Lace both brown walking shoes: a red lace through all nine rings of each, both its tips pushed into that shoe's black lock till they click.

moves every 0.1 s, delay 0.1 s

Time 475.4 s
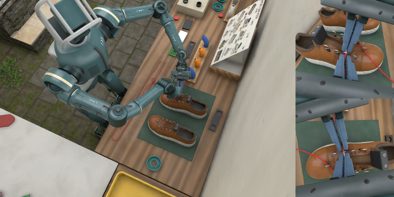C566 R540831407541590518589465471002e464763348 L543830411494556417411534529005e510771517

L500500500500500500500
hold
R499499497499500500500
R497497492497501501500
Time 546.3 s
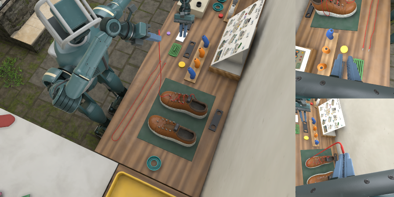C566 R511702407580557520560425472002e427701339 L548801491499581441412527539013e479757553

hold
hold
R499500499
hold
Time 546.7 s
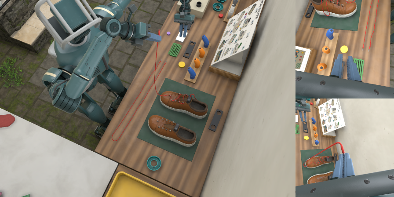C566 R511702406580557520560425472002e427701339 L548801491499581441412527539013e479757553

hold
hold
hold
hold
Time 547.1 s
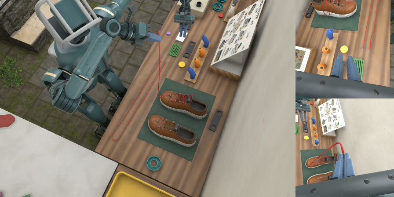C566 R511702406580557520560425472002e427701339 L548801491499581441412527539013e479757553

hold
R513501520502499501500
R527502539504497502500
R534504549505496502500e530498539
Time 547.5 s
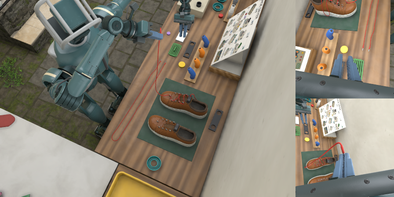C566 R518703417578558525563428471002e433701346 L548801491499581441412527539013e479757553

R534504548506497502500e528501540
R531503545506497502500e528504541
R529505543505496503500
R524506535504497503500
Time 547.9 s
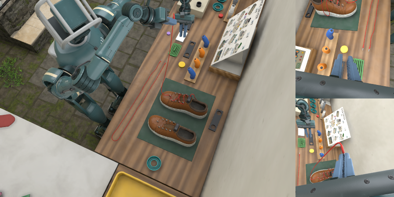C566 R530704434574559532567433469002e445702364 L548801491499581441412527539013e479757553

R517508526503498503500
R508514515503498504500
R503524508502499506500
R502538504502500507500
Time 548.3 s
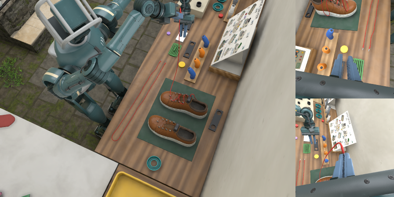C566 R534711442569563536572439468002e450706371 L548801491499581441412527539013e479758553

R501550503503500507500
R501556503503500508500
R501557502503501508500
R500557502502501508500
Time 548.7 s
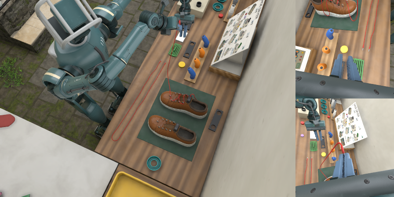C566 R535737444561569539579450465002e455713365 L548801491499581441412527539013e479758553

R500557501502501508500
R500557500502501508500e510519493
R500557500502501509500e510520495 L500500499
R500557499502501509500e511523495 L500501496
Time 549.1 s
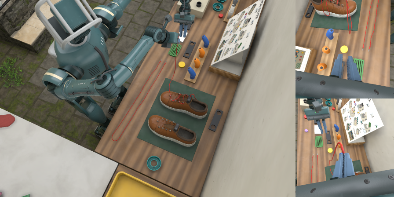C566 R535759444554574540584460463002e460722362 L548801491499581441412527539013e479758553

R501557497502501509500e511525495 L500503492
R501557494501501509500 L500505488500500499500
R500556493501501509500 L500506485
R500555491501501509500 L500506481499500498500
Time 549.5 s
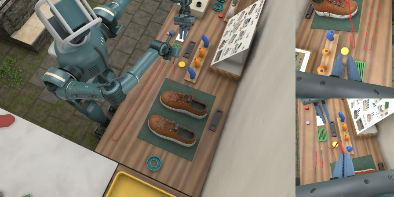C566 R534783442544580541588472461002e465733360 L548803486499581441412528539013e480757552

R501553489501501509500 L499507477498500498500
R500546488500500510500 L499507474499500498500
R499537487499500511500 L498507472499500498500
R497528485496500511500 L495506467497500497500
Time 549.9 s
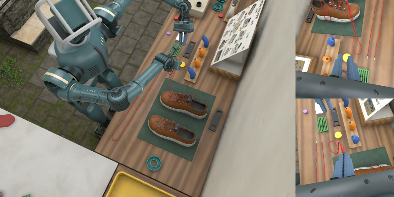C566 R534803437532586541591486460002e467745359 L547806475502580440413531539013e483757550

R495520482493500512500 L491506462496500496500
R492514480490501513500 L486505457495499496500
R490511478488501514500 L483505453493499496500
R489509477486500514500 L481505451492500496500
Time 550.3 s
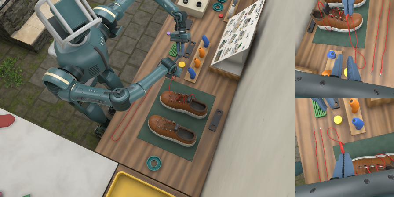C566 R531811427512596526592499460002e469747362 L541808454507574433415540535013e487757548

R489507477485500513500 L479505452492500496500
R488507477484500512500 L478505452493500496500
R488507477484500512500 L479505452493499496500
R488508477485500511500 L479506453493499496500
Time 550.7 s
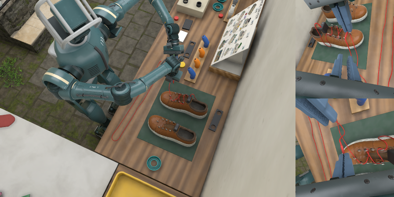C566 R526814417494600503591507460002e470747369 L532811434511566426418548530013e493758542

R488509478486500510500 L480507455493499496500
R490510480488500508500 L482509463494500497500
R492512484492500505500e501502505 L486509472496500499500e519488477
R494514489496500503500e500505498 L491513483498500500500e514488481
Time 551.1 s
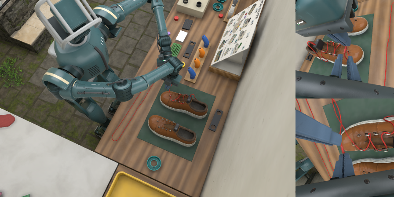C566 R522818410485598489591510459002e470748373 L525814420513560421419552526013e502757533

R496514492e499506494 L496513490
R498510496 L499510496
L500503499
R500500500
